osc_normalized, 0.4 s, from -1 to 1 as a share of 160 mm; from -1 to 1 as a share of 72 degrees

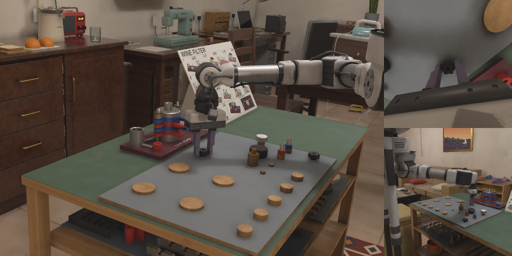R 742 -25 26, 0 0 -100, 43 90 0, 32. Base. Camera -31 969 497, 61 -73 -31, -76 -65 6

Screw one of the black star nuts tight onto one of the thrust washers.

[0.081, 0.017, 0.200, 0.000, 0.000, 0.043, 1.00, 0.000, 0.000, 0.000]
